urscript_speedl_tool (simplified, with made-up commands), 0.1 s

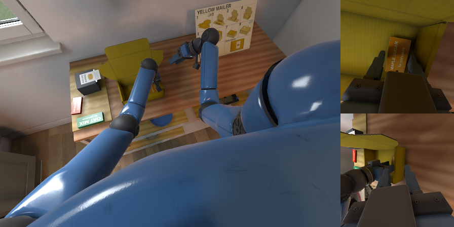R 22 581 574, -66 73 14, 69 53 50, 34. L -111 728 522, -6 97 23, 94 -2 34, 55. Base. Camera 767, 0 91 41, 100 0 0

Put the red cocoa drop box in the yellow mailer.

right: speedl(in_tool([0.000, 0.000, 0.000, 0.00, 0.00, 0.00]), a=5)
right: rq_move(163)
left: speedl(in_tool([0.061, -0.015, -0.257, 0.00, 0.00, 0.00]), a=5)
left: rq_move(105)
set_base([0.000, 0.000, 0.00])
